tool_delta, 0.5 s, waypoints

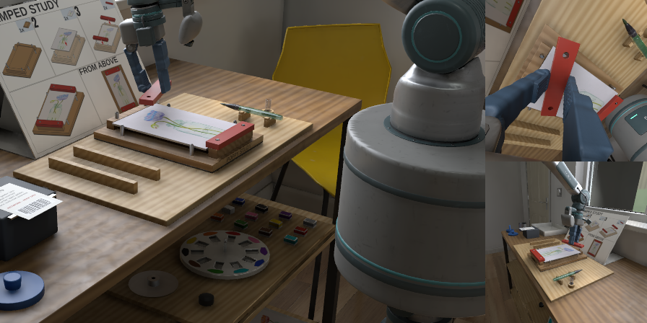R -144 542 1634, 21 98 -5, 96 -21 -19, 28. Base. Camera 1410, 2 40 92, 100 -5 0

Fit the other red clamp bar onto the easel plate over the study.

R482456498501493534472 B500500500
